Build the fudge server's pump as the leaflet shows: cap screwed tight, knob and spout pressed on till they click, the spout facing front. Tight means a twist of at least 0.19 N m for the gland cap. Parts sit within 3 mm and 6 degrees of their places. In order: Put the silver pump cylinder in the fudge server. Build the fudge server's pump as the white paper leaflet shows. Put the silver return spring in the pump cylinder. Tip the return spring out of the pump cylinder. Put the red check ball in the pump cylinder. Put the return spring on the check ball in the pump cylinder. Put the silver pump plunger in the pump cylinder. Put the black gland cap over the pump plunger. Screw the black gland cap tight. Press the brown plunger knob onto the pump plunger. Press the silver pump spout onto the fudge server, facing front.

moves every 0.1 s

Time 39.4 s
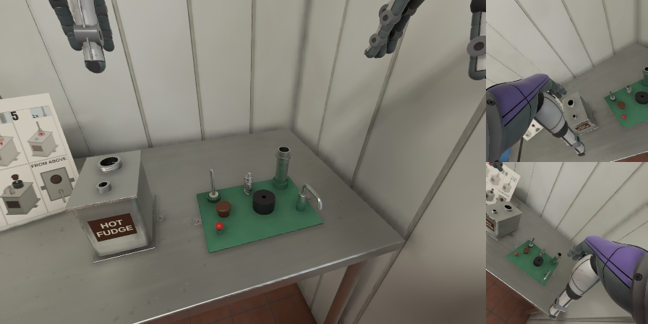C534 R551511319500600500462500592096t515488623i521606624m504606625r487607622e612489249 L464509317500600500539500408096t515512623i521394624m504394625r487393622e417489252 E477534

hold
R500497500 L500497500e500502503
R500491499e504498506 L501491499e501503508
R500483498501500500500e506494508 L501483499501500500500e502499510
R501477499e505487507 L501475499e504493509
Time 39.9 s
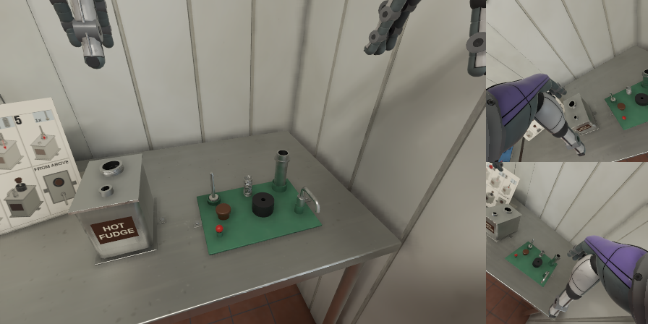C534 R550510320500600501462499592096t515488623i521606624m504606625r487607622e612493251 L464508318500600501539501408096t515512623i521394624m504394625r487393622e417494256 E477534

R501471499e502480504 L500470498e507489507
R501474499500500500500e501479502 L500473498500500501500e506487505
R500478499e502480500 L500478499e505486502
R500479499501500501500e503480499 L501479500e505486501
R500479499e503478499 L501480500501500500500e504486500
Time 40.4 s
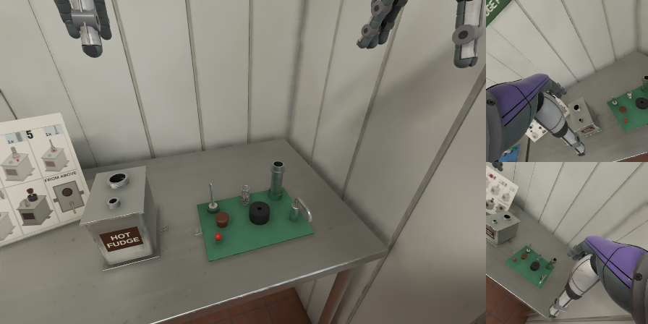C534 R549509323499600502462498592096t515488623i521606624m504606625r487607622e612494257 L462507322499600501539501408096t515512623i521394624m504394625r487393622e419499262 E477534

R500478499e503475498 L501478499e505484498
R500479500e501474498 L500479499e506485498
R500480501e501474498 L500480500e508486498
R500483501e501474498 L499484502499500500500e508489498
R499488502499500500500e501474498 L498489503e508492497
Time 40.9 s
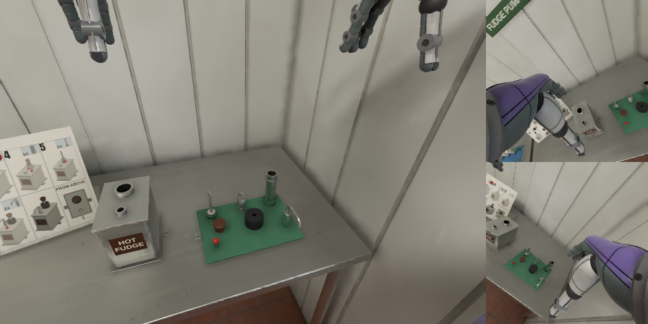C534 R546512331499600502462498592096t515488623i521606624m504606625r487607622e609494263 L459510329499600502539502408096t515512623i521394624m504394625r487393622e419505268 E477534

R498497504498500499500e499483502 L498500504498500499500e507503501
R499502504e499495504 L499504504e504508504
L499505503
hold
R500497498
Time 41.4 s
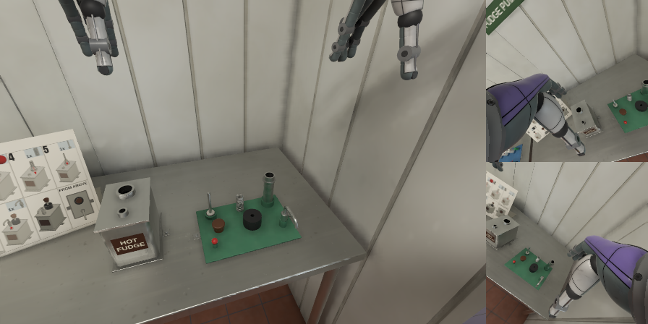C534 R544515334500600500462500592096t515488623i521606624m504606625r487607622e608492266 L458513332500600500539500408096t515512623i521394624m504394625r487393622e420509271 E477534

hold
B504502500
B513507500
B526514500
B538520500
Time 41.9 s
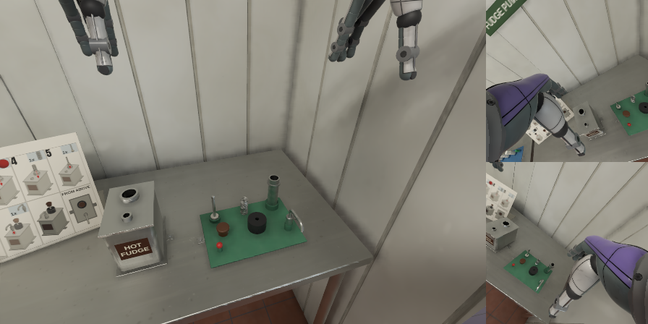C534 R544515334500600500461499592096t515488623i521606624m504606625r487607622e609493265 L458513332500600500539500408096t515512623i521394624m504394625r487393622e421509270 E477534

B547525500
B552528500
B554529500
B552528500
B547525500
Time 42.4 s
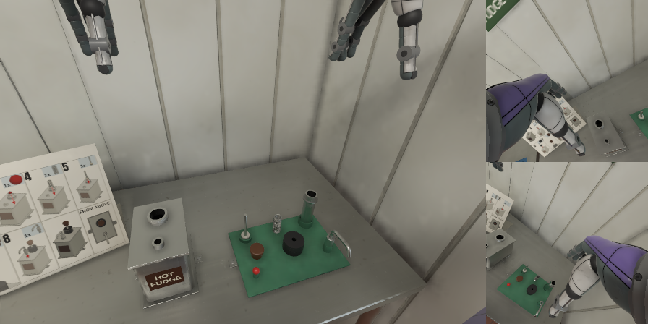C534 R544515334500600500462500592096t515488623i521606624m504606625r487607622e611492264 L458513332500600500539500408096t515512623i521394624m504394625r487393622e422509269 E477534

B538520500
B526514500
B512507500
hold
hold
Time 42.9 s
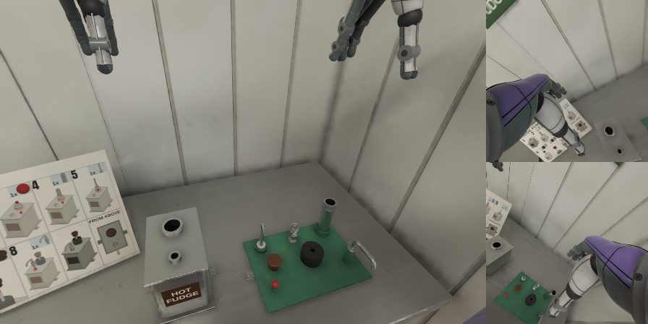C534 R544515334500600500462500592096t515488623i521606624m504606625r487607622e608492266 L458513332500600500538500408096t515512623i521394624m504394625r487393622e420509271 E477534

hold
hold
hold
hold
hold
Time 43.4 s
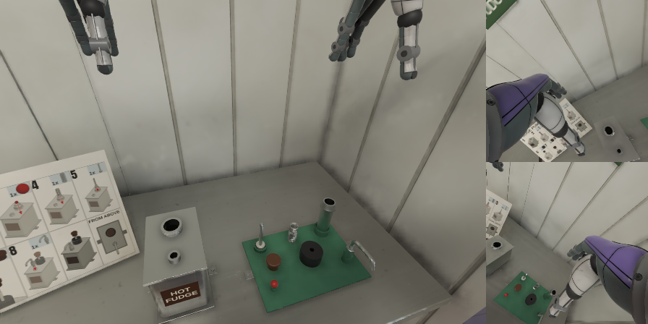C534 R544515334500600500462500592096t515488623i521606624m504606625r487607622e608492266 L458513332500600500538500408096t515512623i521394624m504394625r487393622e420509271 E477534

hold
hold
hold
E496506
E489516
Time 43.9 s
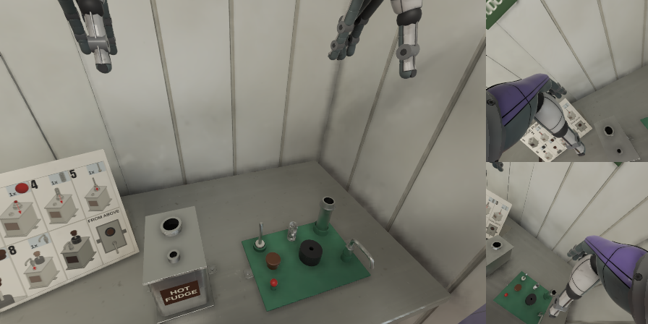C534 R544515334500600500461500592096t515488623i521606624m504606625r487607622e608492267 L457513332500600500539500408096t515512623i521394624m504394625r487393622e420509271 E476535

E484521
hold
hold
hold
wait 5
Rr500497501
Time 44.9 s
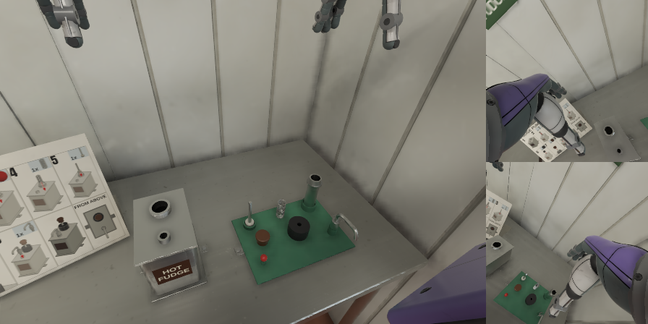C538 R538514337500600500456500590096t515488623i521606624m504606625r487607622e606491273 L452511330500600500544500410096t515512623i521394624m504394625r487393622e418507267 E473538

Ri501500500m501500500r500476499
Ri502500500m502500500r501442481
Rr502439455
Ri502500500r503460449
hold
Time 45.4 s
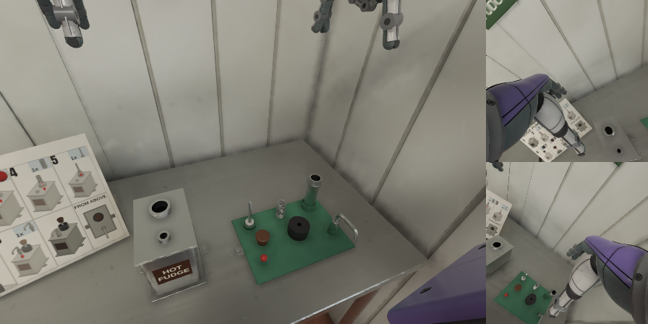C538 R538514337500600500456500590096t515488623i523605624m506606625r490540576e606491273 L452511330500600500544500410096t515512623i521394624m504394625r487393622e418507267 E473538

Rr501499488
Rr500500494
hold
R503502502500501500500
R508506505500503501500
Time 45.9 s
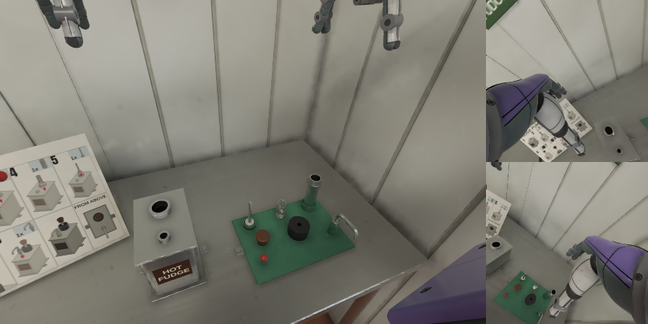C538 R539514337500600500457500590096t515488623i524605624m506606625r490540567e606491273 L452511330500600500544500410096t515512623i521394624m504394625r487393622e418507267 E473538

R515511510500505502500
R521517514499507502500e510516500
R525524517499509502500e511520500
R526531518499510502500e513526502
R525537519498510502500
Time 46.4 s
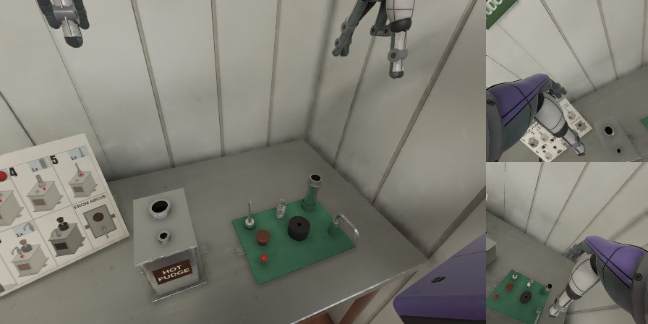C538 R550526345495600499471500596096t515488623i524605624m506606625r490540566e611501273 L452511330500600500544500410096t515512623i521394624m504394625r487393622e418507267 E473538

R522544520498509502500
R515550520498508501500e509538511
R507553518498507501500e505540515
R498553516498505500500e501540518
R488550513499502499500e496535520
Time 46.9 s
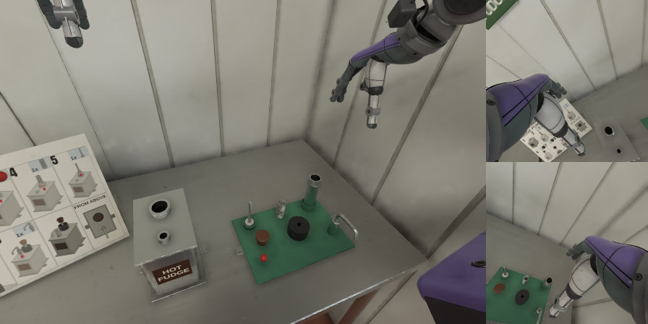C538 R555552355492600496483503598096t515488623i524605624m506606625r490540566e615520280 L452511330500600500544500410096t515512623i521394624m504394625r487393622e417507267 E473538

R480549511499500498500e493533523
R475543510500498497500
R471537508502497497500
R470532505502496497500e488518520
R472524503503496497500
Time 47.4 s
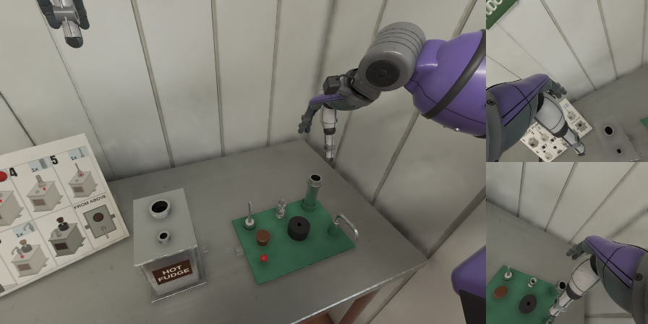C538 R542572359497600497478503598096t515488623i524605624m506606625r490540566e610535291 L452511330500600500544500410096t515512623i521394624m504394625r487393622e418507267 E473538

R474517502503495498500
R479515500502496498500
R486509500502498498500
R492505500501499499500e497500504
hold
